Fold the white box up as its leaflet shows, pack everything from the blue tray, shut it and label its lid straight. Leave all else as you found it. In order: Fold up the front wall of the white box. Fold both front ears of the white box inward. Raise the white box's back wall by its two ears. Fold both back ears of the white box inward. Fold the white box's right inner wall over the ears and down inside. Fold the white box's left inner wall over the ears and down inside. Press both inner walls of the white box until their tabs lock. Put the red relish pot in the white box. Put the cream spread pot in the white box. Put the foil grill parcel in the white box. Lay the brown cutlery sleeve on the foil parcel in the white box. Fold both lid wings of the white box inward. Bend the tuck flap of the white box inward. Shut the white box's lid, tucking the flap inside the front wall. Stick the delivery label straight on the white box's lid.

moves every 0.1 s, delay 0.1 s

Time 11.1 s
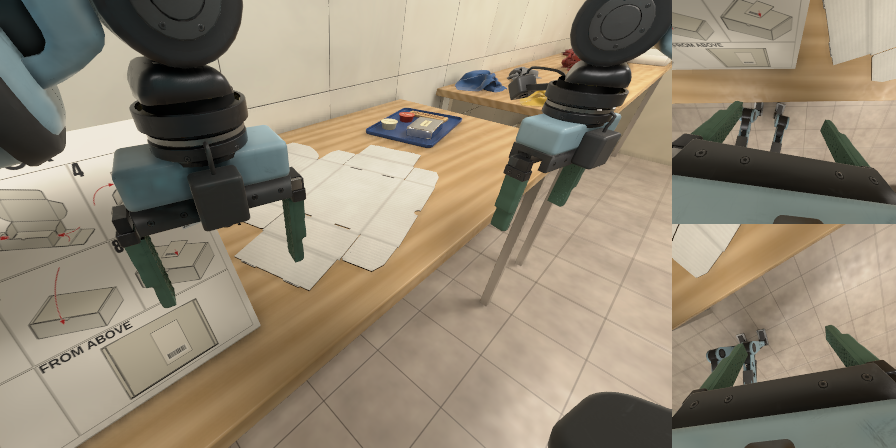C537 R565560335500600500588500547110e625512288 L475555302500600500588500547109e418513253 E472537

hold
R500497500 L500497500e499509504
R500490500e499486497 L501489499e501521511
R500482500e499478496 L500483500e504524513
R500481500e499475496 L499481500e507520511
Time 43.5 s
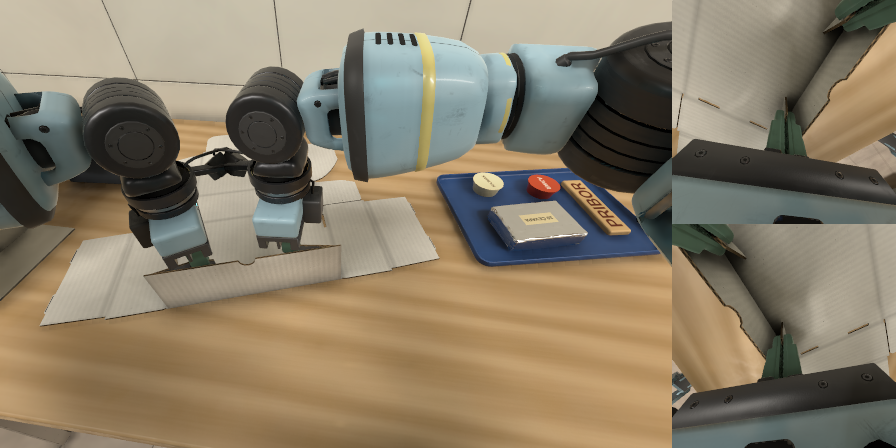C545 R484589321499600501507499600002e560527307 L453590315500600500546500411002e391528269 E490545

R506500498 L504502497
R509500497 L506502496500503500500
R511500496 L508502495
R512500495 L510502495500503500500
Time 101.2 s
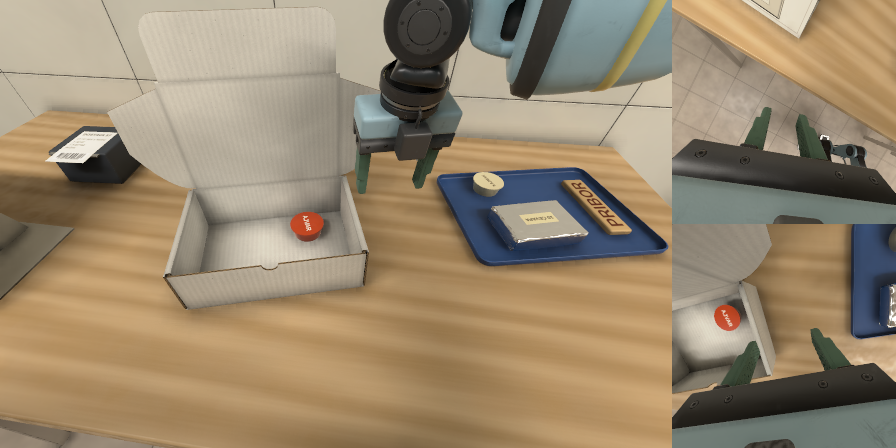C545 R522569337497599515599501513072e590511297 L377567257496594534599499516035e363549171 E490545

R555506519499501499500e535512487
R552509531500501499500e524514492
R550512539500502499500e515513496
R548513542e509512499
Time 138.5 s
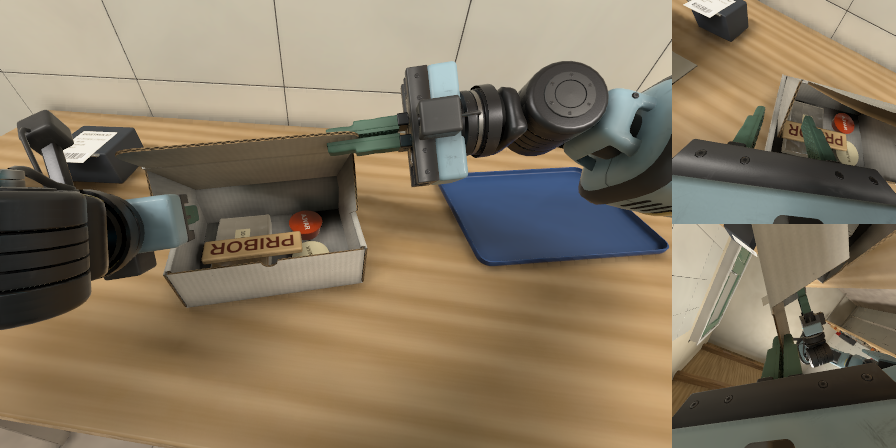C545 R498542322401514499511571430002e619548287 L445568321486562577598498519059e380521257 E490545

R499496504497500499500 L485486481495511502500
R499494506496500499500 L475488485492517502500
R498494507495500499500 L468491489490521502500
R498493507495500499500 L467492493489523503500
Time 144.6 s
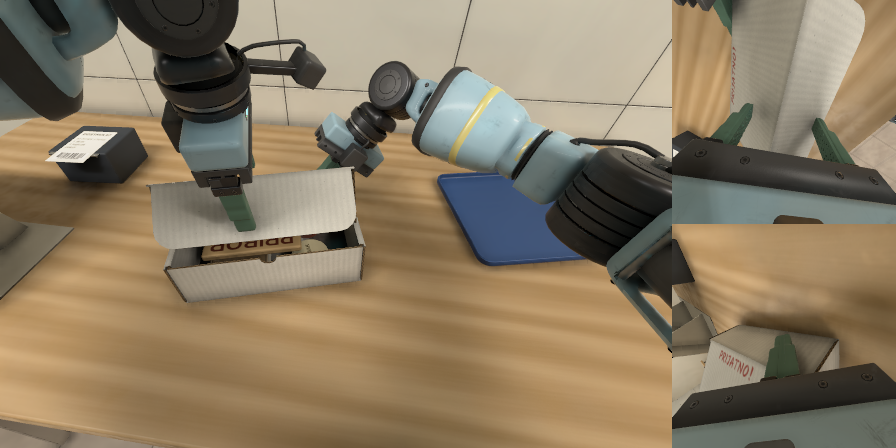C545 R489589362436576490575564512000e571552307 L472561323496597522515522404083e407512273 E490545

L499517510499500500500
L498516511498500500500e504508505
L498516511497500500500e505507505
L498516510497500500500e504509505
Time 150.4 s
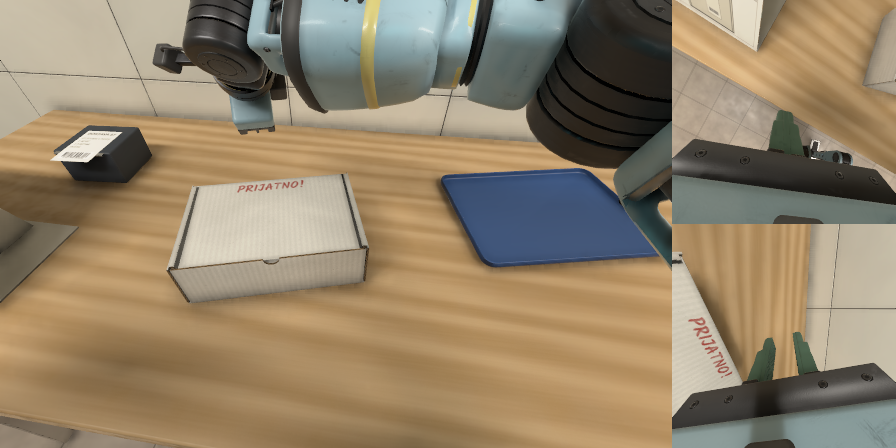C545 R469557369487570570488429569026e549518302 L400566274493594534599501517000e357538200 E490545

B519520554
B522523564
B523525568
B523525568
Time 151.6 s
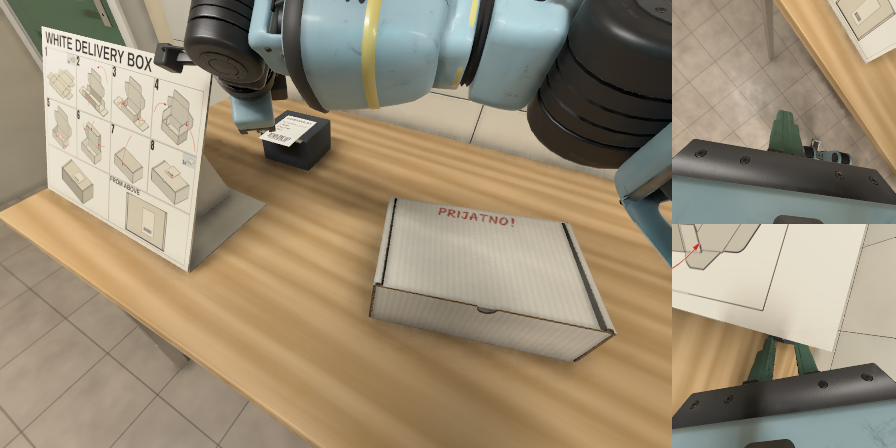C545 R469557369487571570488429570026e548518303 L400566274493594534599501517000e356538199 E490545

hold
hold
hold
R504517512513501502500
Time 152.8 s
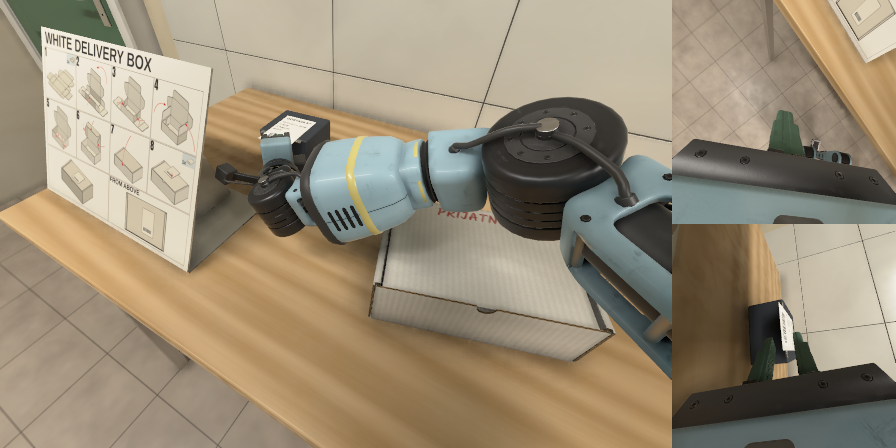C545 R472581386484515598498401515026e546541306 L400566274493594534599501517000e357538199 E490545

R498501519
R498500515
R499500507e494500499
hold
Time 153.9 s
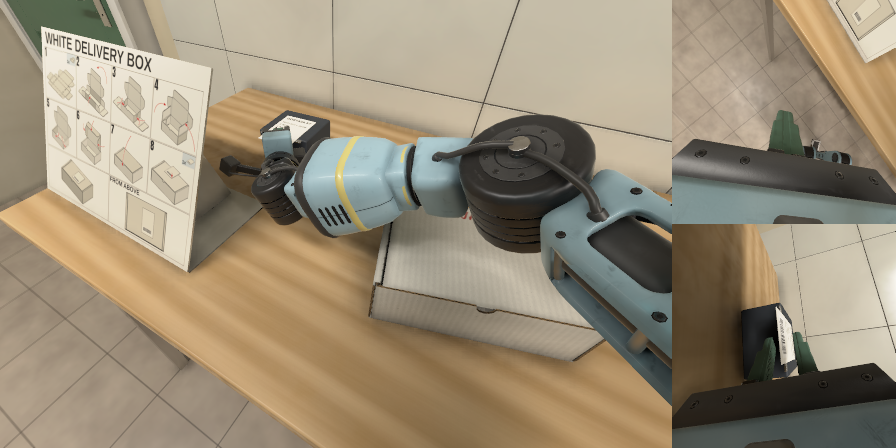C545 R471582393484514598498401514026e542544305 L400566274493594534599501517000e357538199 E490545

hold
R500500500500500500474
hold
hold
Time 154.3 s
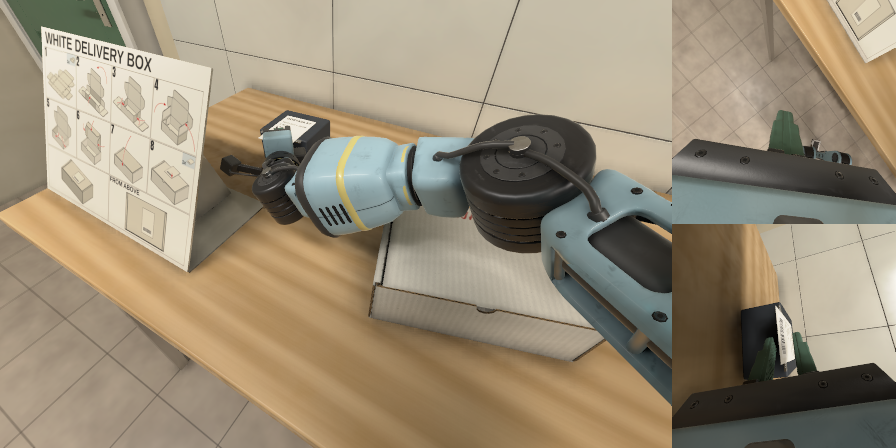C545 R471582393484514598498401514018e542544305 L400566274493594534599501517000e357538199 E490545

hold
hold
R500501500500500499500
R500500500
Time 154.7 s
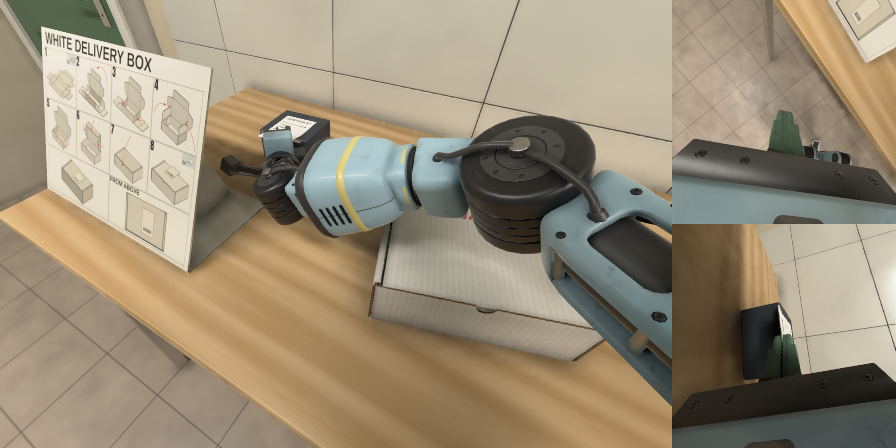C545 R471582393484514598499401514001e542544305 L400566274493594534599501517000e357538199 E490545

hold
R500494500 L500499500
R501484501
R501474502
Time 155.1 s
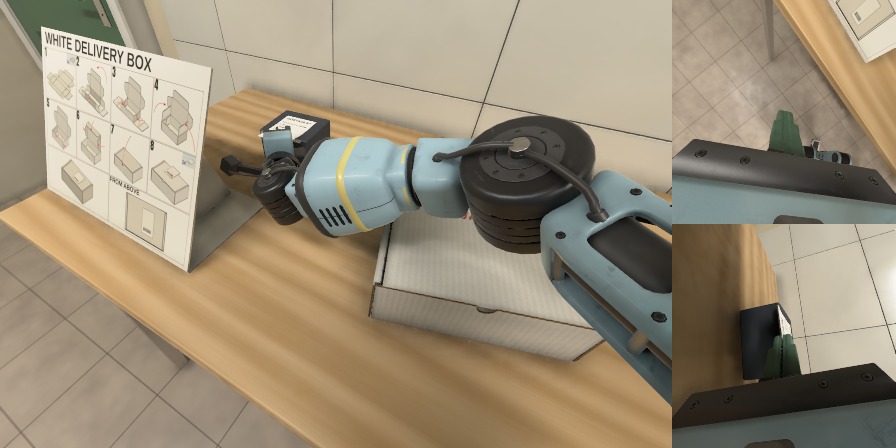C545 R471581393484513598499401513000e542544305 L400566274493594534599501517000e357538199 E490545

R502468502
R502463503e504475500
R503460505
R502468504
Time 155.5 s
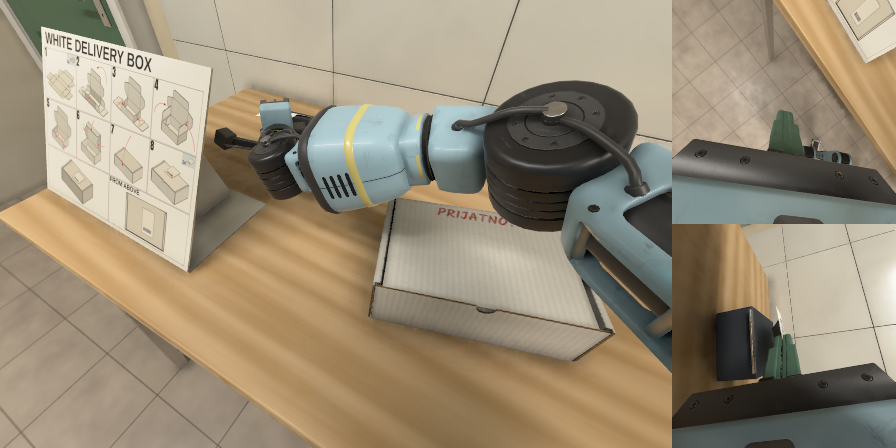C545 R472568394484514598498401514000e545535306 L400566274493594534599501517000e357538199 E490545

R501485502
R500497501
hold
hold
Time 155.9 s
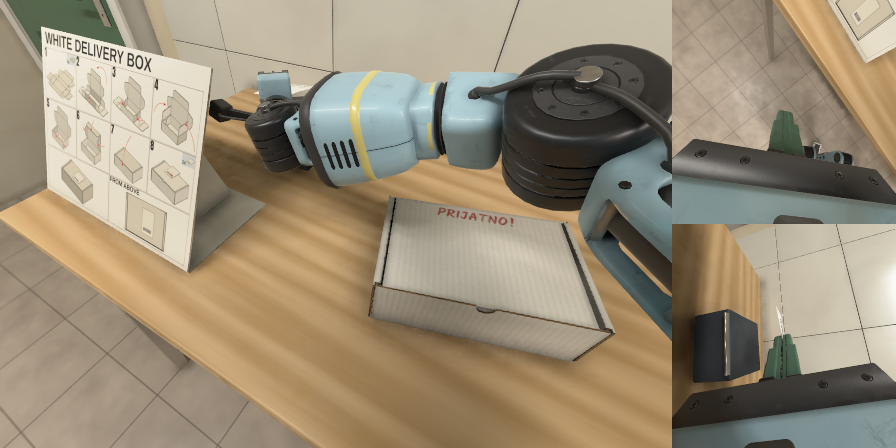C545 R473559395484514598498401514000e546531305 L400566274493594534599501517000e357538199 E490545

B497498496
B488495483
B477490466
B465485451
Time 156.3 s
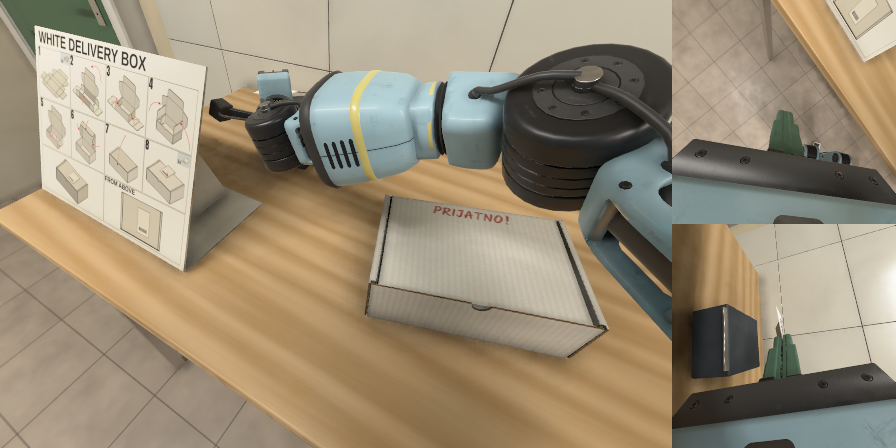C545 R473560395484514598498401514000e547531304 L400566274494594534599500517000e357537198 E490545

B457482440
B453481435
B454481434
B458482440
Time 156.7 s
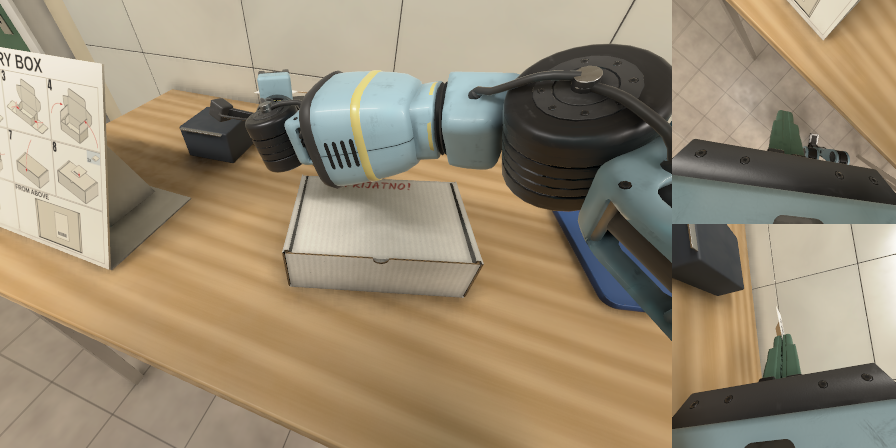C545 R473559395484514598498401514000e546531305 L400566274493594534599501517000e356538199 E490545

B465485451
B476490465
B489496482
hold
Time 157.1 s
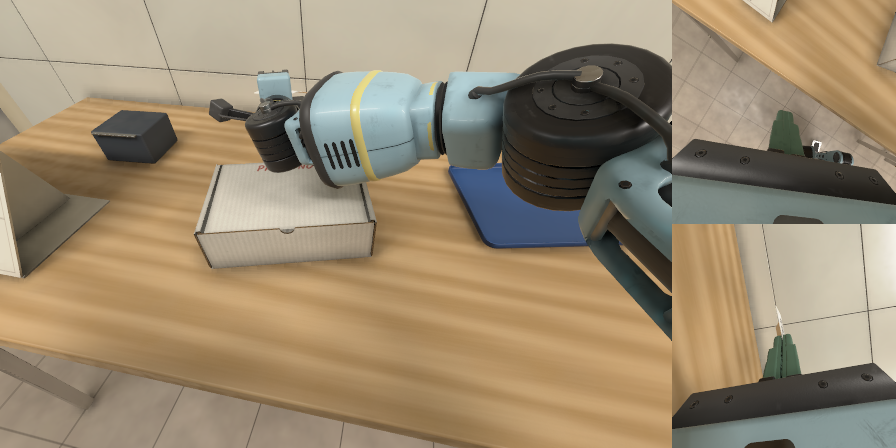C545 R472559395483514598498401513000e545531306 L400565274493594534599501517000e356538200 E490545

hold
R500500501500501500500
R501499499
hold
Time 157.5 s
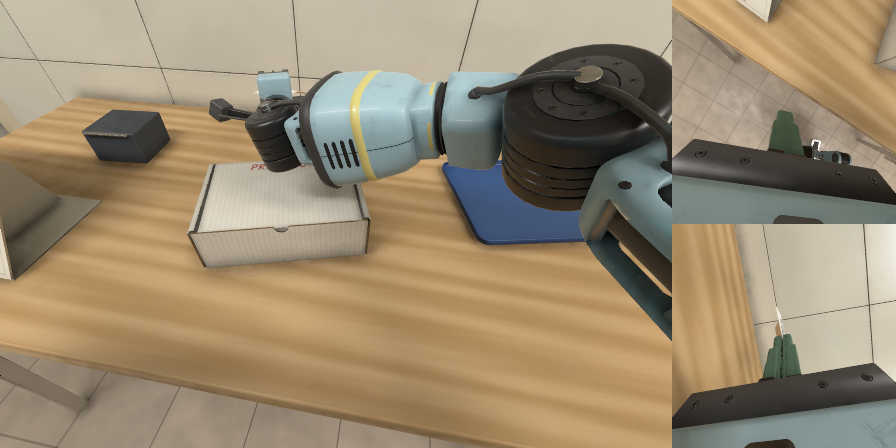C545 R473559395484514598498401514000e546531305 L400566274493594534599501517000e357537199 E490545

hold
hold
hold
R505491483500494500500 L514497518500508500500
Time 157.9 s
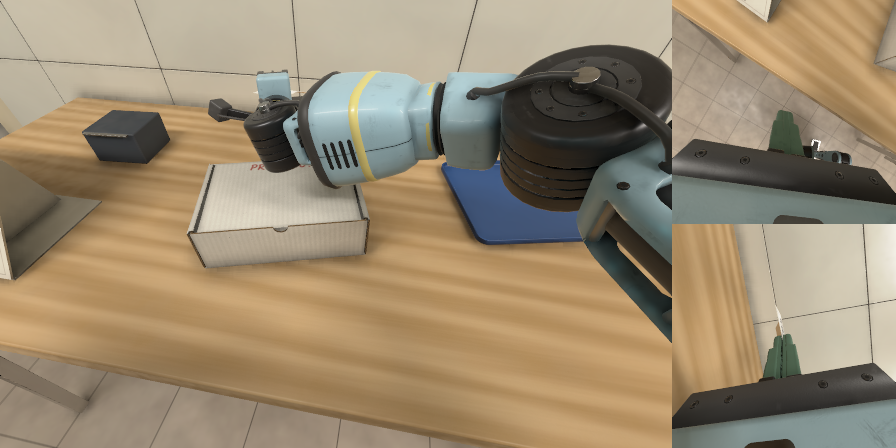C545 R472559395484514598498401514000e546531305 L400566274493594534599501517000e357538199 E490545

R509482466500489500500 L528495536500516500500
R513478460500487500500e549471499 L535494544500519500500
R512480459500486500500e545474496 L535494544500519500500e509485552
R510483459500486500500e543480494 L534494544500519500500e512487552
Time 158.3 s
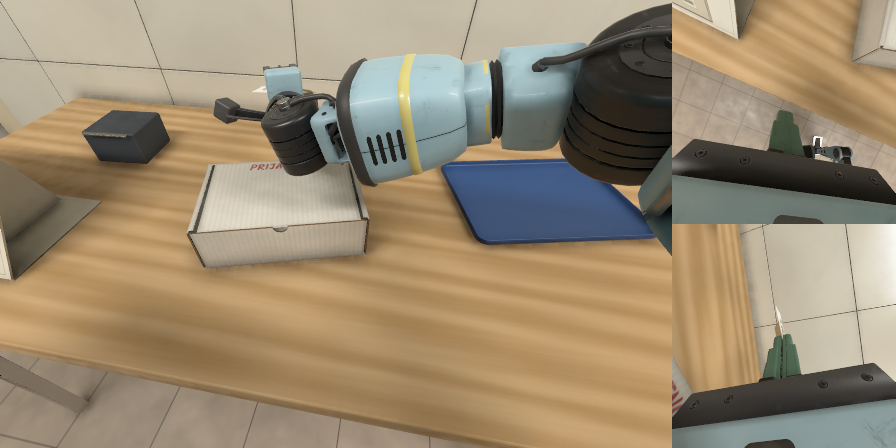C545 R475553383472514595496401513000e559523306 L409564286500594534600501499000e358531213 E490545

R510490460500486500500e541486493 L534494544500519500500
R511501460499487500500 L534494544500519500500
R511512460499487499500 L534494543501519500500
R511519460500486499500 L533494544501519500500
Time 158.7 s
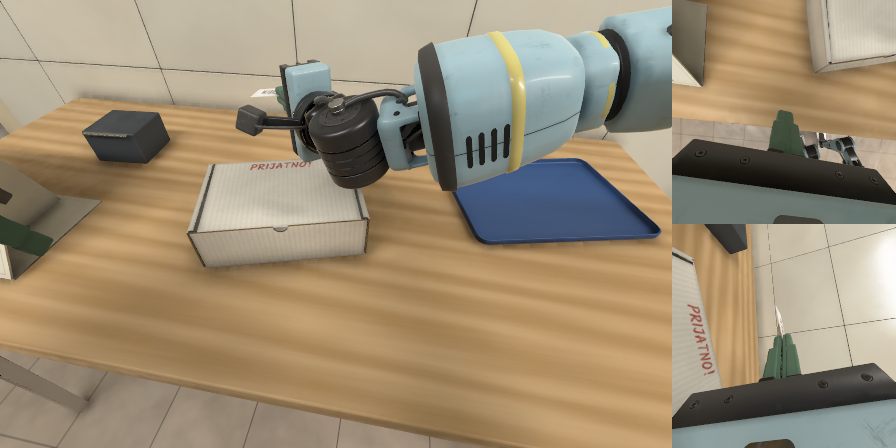C545 R480549366453514587494401512000e577517303 L424561305509594532596500471000e365526235 E490545

R511525461500486500500e532516497 L533494544500519500500e527492541
R511526461500487500500e529517496 L534494544500519500500
R510524463500488500500e527519496 L534493543501519500500
R506515476500492500500e516513497 L533494543501519500500
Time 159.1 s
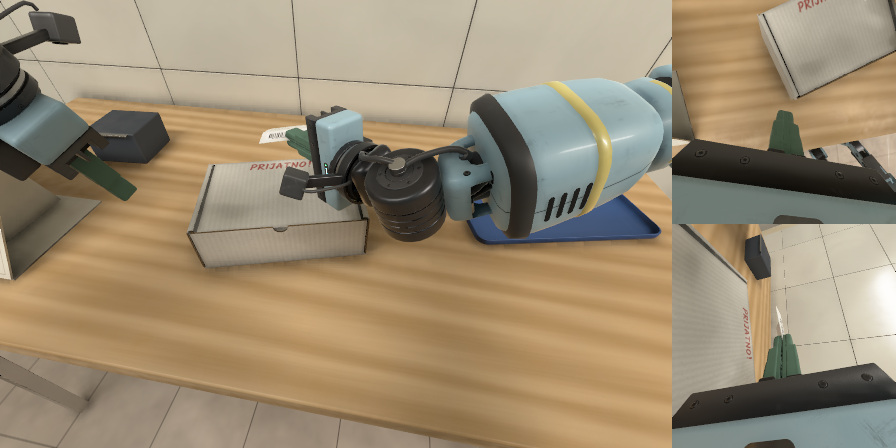C545 R485558349437514577491401511000e590523301 L438559324518594528583500445000e377523254 E490545

Re507503498 L533494544501518500500
L532495544500518500500
L532493543501518500500
L529493538501516500500e551496528
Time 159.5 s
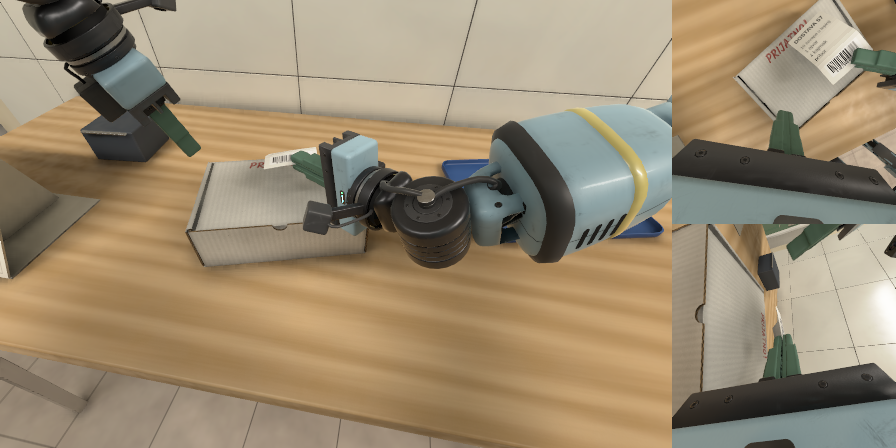C545 R486561342432514572490401510000e595524300 L453555343526594521565500424000e395522270 E490545

L524496532501514500500
L520496528501512500500
L512499517500507500500
R500500500
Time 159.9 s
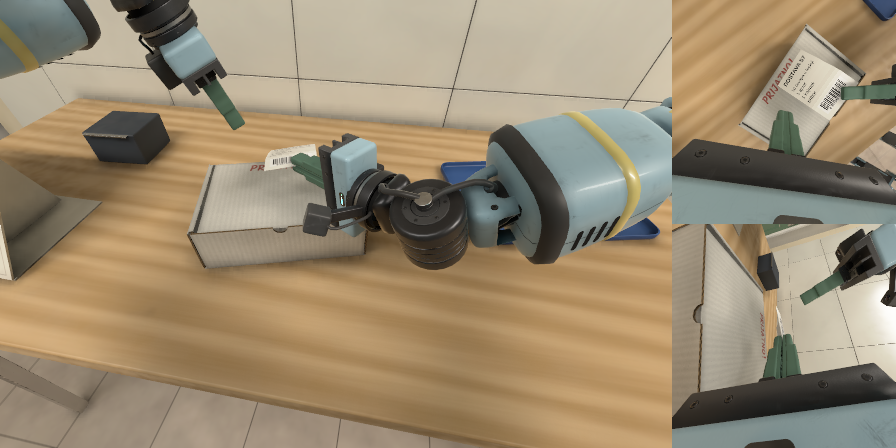C545 R486562343432514572490401510000e594525301 L464555358531594515546500411000e417523281 E490545

hold
hold
hold
hold
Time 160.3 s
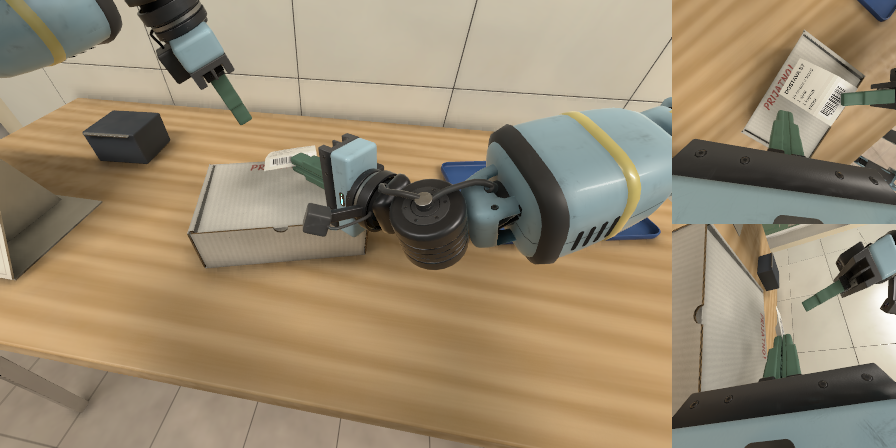C545 R486562343432514572490401510000e594525301 L465554359531594515544500410000e420523282 E490545

R500511498
R499522496 L501501500
R500525495 L510508500
R500521494 L519515499
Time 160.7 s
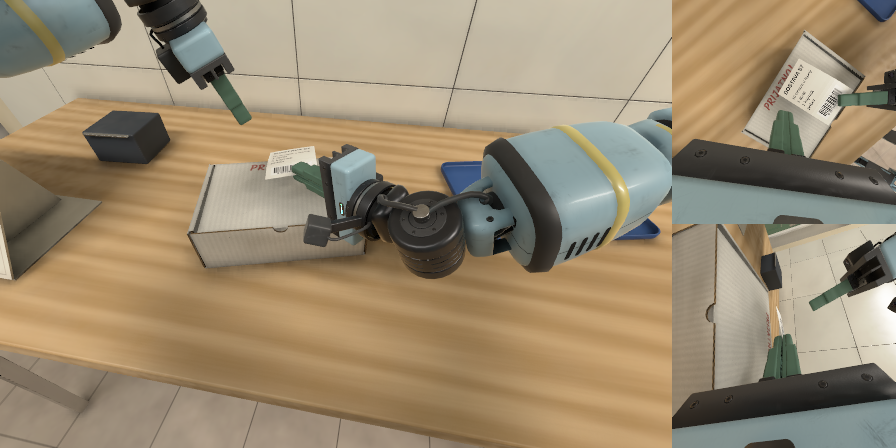C545 R486567342432514572490401510000e594529302 L465555359531594515545500411000e420523282 E490545

R501519493 L523518499
R501515493 L522517499
R500508495 L520518499
R500503498500501500500e498500501 L518520499
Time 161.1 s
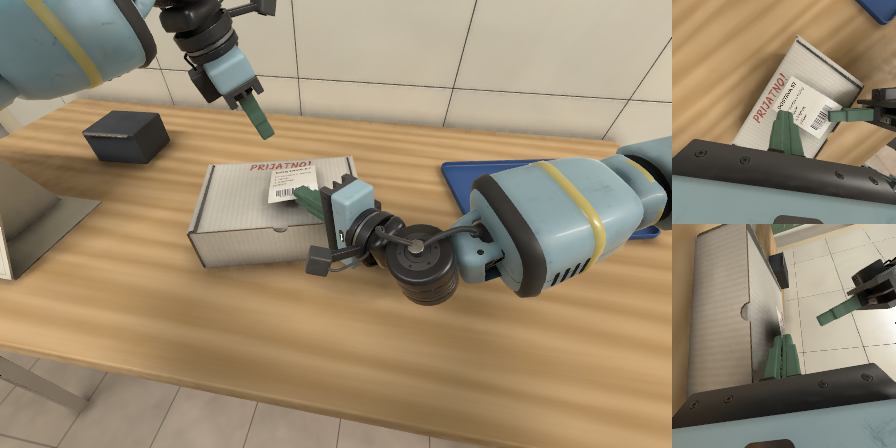C545 R486575339432514572490401510000e593536303 L474561359531594515545500411000e423526283 E490545

Re497497501 L512521500
L507522500e499509501
L503523500e496507499
L500521500e495509500
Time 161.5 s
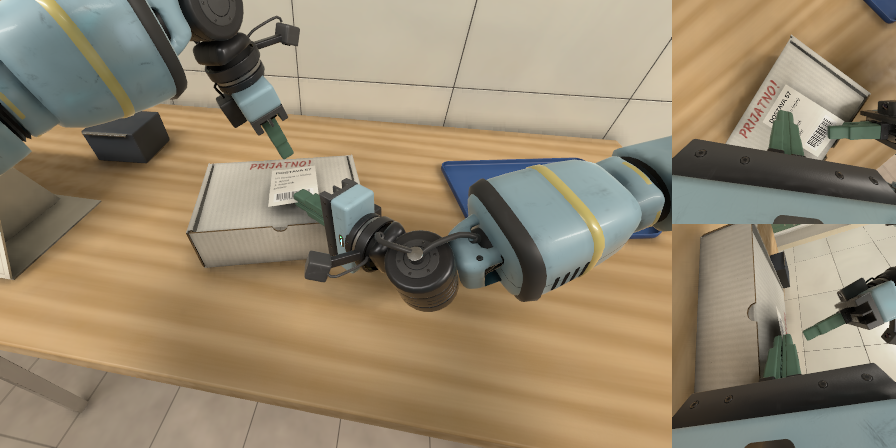C545 R486575338433514573491401510000e593535303 L480570358530594515545500411000e424530284 E490545

L499519500e496509500
L500516500e498510501
L500510501e498506500
L500510500
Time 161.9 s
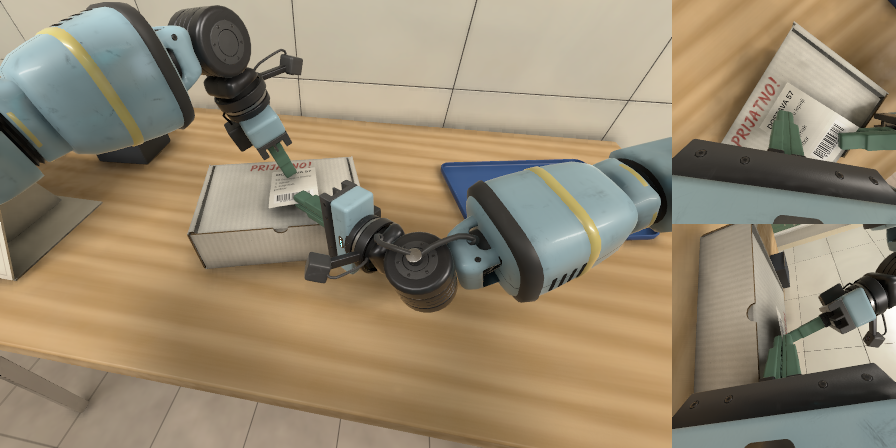C545 R486575339433514573491401510000e593535303 L480578358531594515545500411000e423534284 E490545

L500505500
hold
hold
R500499500500500500514
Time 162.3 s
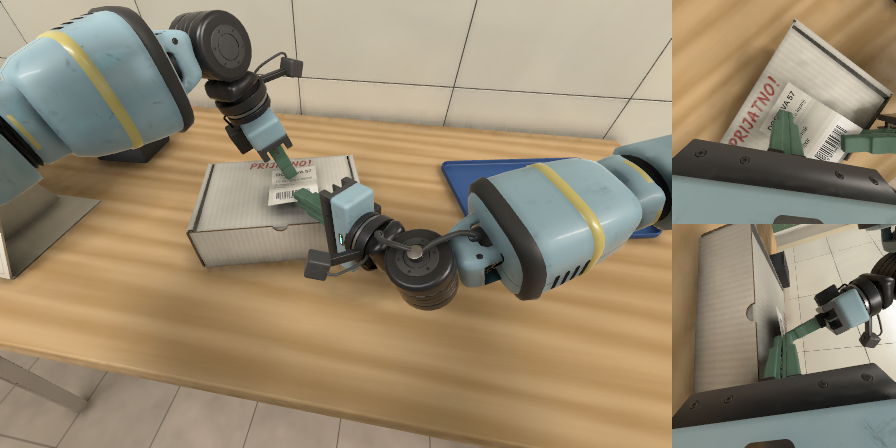C545 R486574339433514573490401510000e593535303 L480579358531594515545500411000e423534285 E490545

R500498500
R500497500
R500497500
R500497500
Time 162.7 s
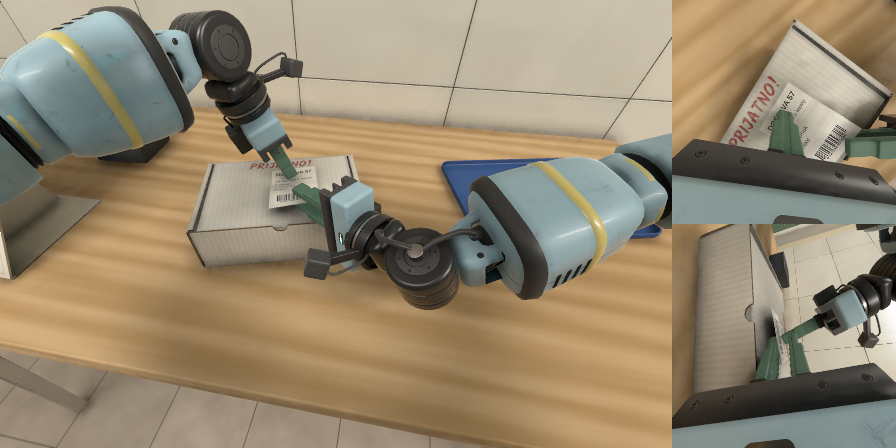C545 R486574339433514573490401510014e593534303 L480579358531594516545500411000e423534285 E490545

R502498499 L500504500
R509499492
R516500484
R520500481e520500492
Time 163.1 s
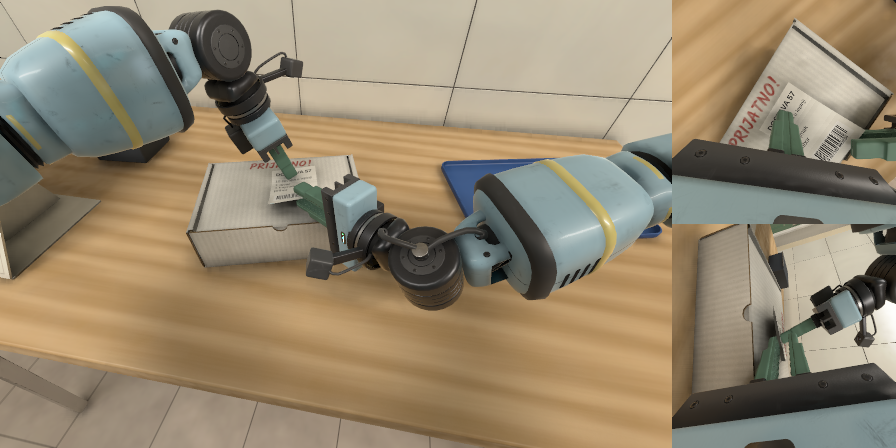C545 R488573337433514573490401510014e595534302 L480579358531594515545500411000e423534284 E490545

R518500481e517500492
R511499488e511499495
Re505500498 L500503499
L500497496
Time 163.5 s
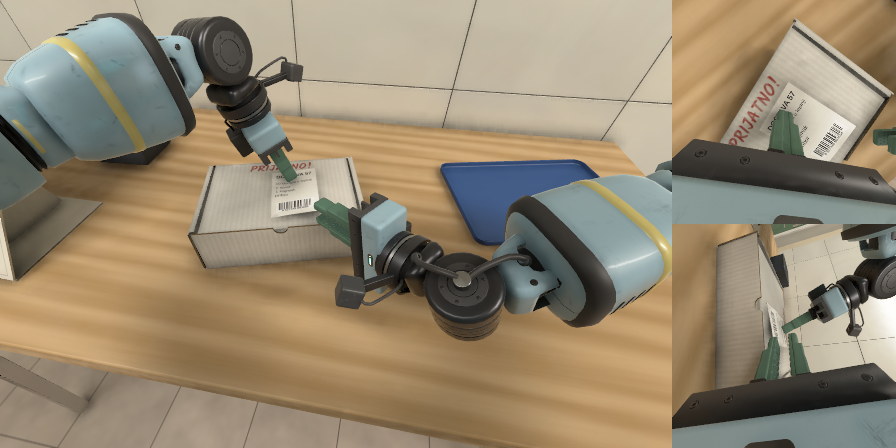C545 R494573330433514573491401510014e601535299 L480580359531594516545500411000e423535285 E490545

L501491490
L502488481
L503489474
R500500500 L503497471
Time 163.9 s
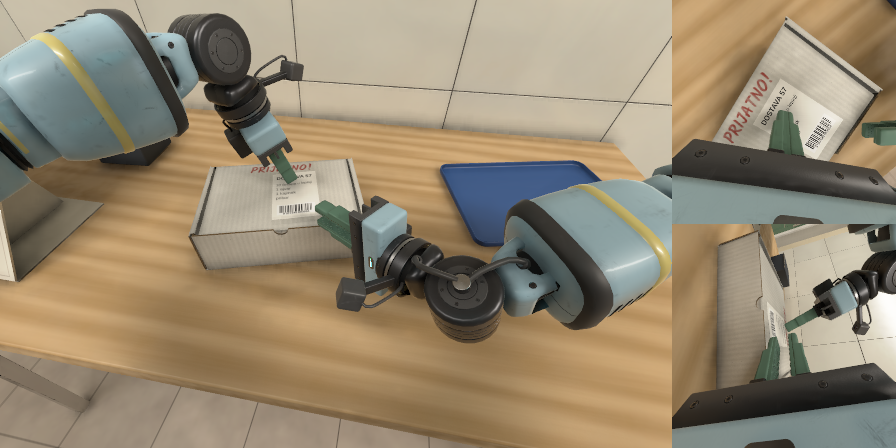C545 R495575330433514573490401510014e601536299 L480579354530594515545500411000e419534284 E490545

L503503472
L502506479
L502509486
L501511493
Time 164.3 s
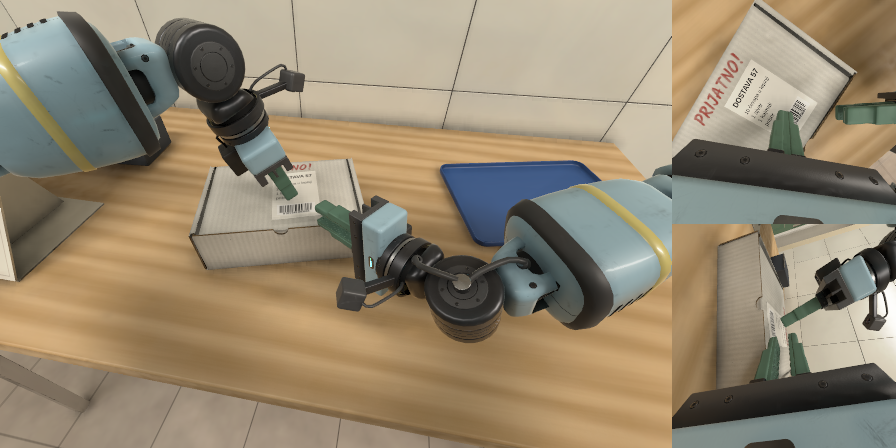C545 R495575330433514573490401510014e601536299 L481579343530594516545500411000e410533281 E490545

L501511496
L500507499
hold
hold
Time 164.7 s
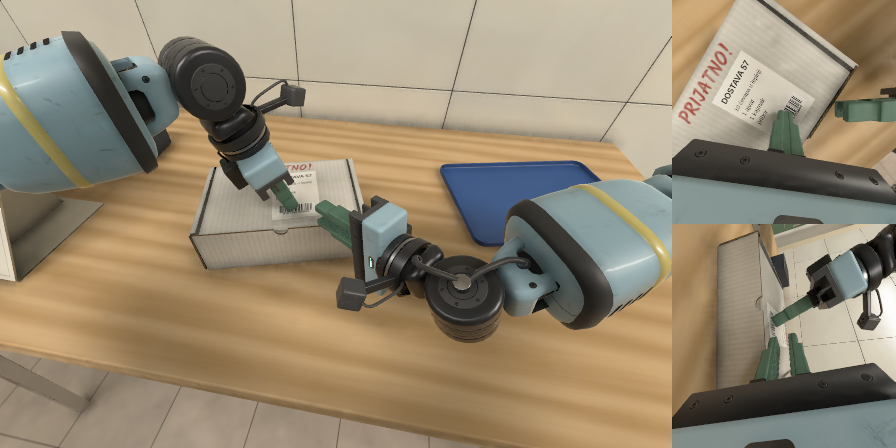C545 R495575330433514573490401510014e601537300 L482582341531594516545500411000e409535280 E490545

R516488505494500494526 L499493499499500500540
R532476509488500489500 L498482499
R537471509486500488500e532443465 L494475498500499500500
R533474507487500489500e524450465 L487479495500497501500
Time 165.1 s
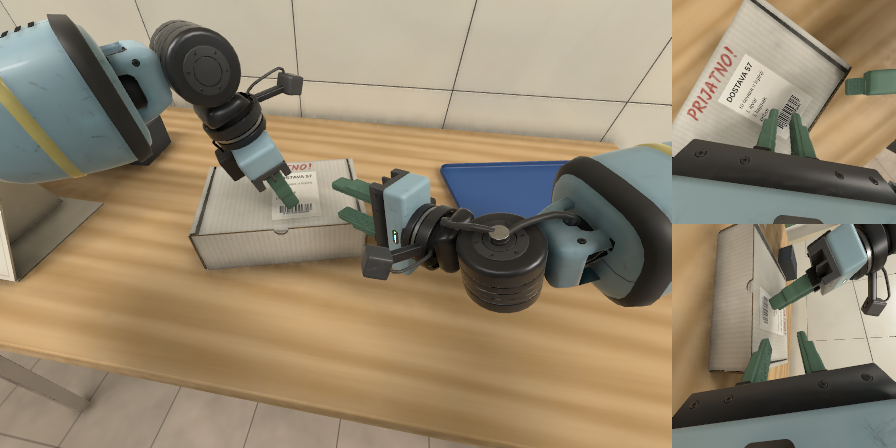C545 R503569332435528570481404521040e608527294 L481577341531594515545500411024e408534280 E490545

R530476508488500489500e519459466 L481482495500496501500
R522483506491500492500e512472475 L471481493499494501500
R511491503 L457478489498491502500
R503499500 L444477486498488503500e465486476
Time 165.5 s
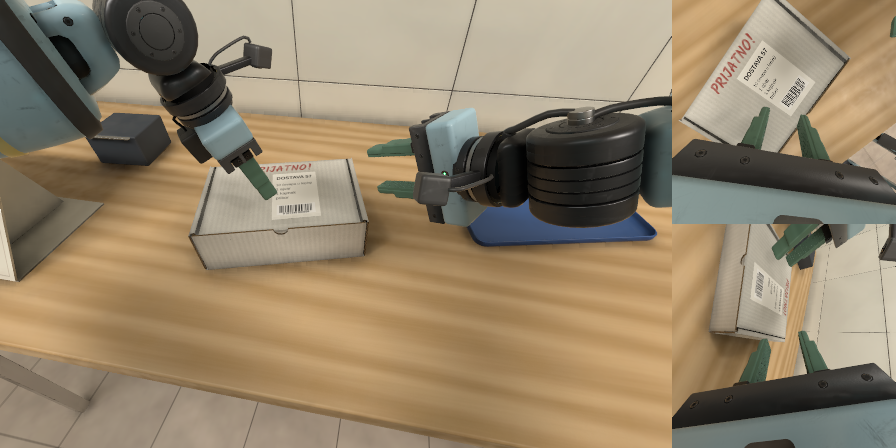C545 R514560335439546565469411534040e617510280 L470568338528595517552500415039e402529277 E490545

L439477485498487503500e464486472
L438476484498487503500e466487470
L438477484497487503500e469492470
L452482487498490502500e478494477
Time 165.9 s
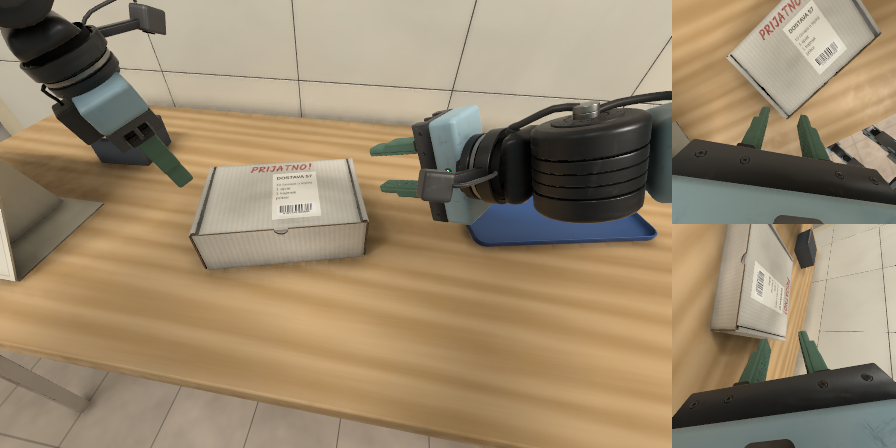C545 R514560334439546565468411534040e618509279 L445558332520596519567501426039e387523265 E490545

L477492494499495501500
L495499499
hold
hold
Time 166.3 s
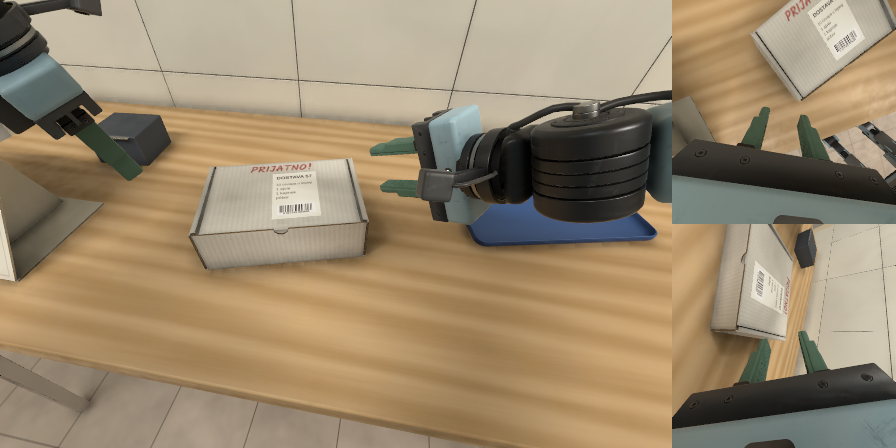C545 R514560334440547565468411534040e617509279 L435555329518596519572500431039e381522259 E490545

hold
hold
R499500500
hold
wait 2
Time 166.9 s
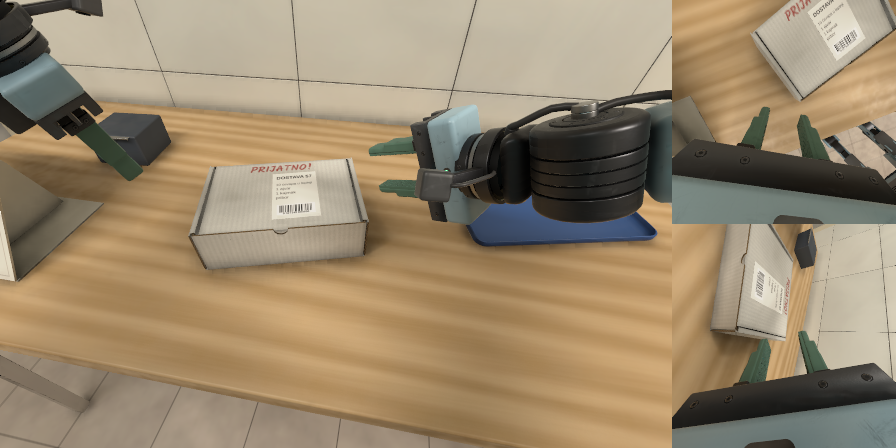C545 R514560334440547565468411534040e617509280 L435555329518597519572500431039e381522259 E490545

hold
hold
hold
hold
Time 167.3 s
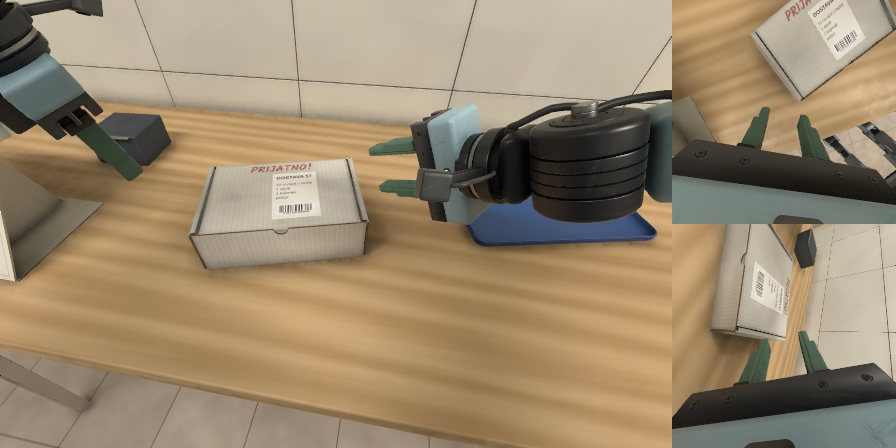C545 R514560334440547565468411534040e617509280 L435555329518597519572500431039e381522259 E490545

hold
hold
hold
hold
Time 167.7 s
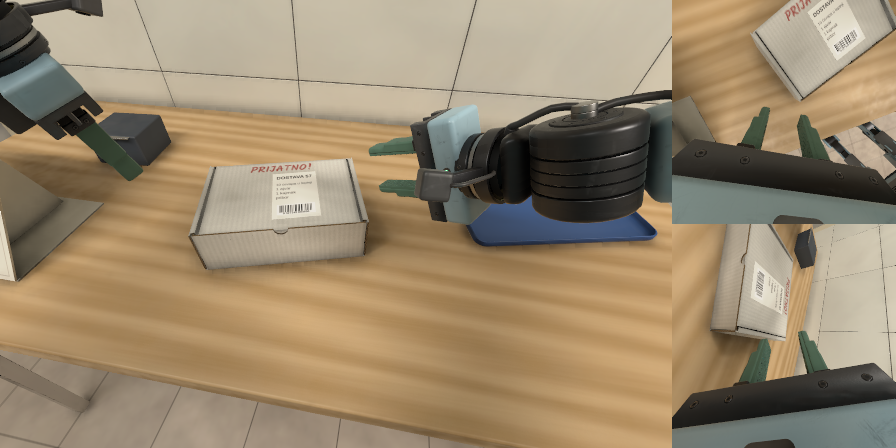C545 R514560334440547565468411534040e617509280 L435555329518597519572500431039e381522259 E490545

done
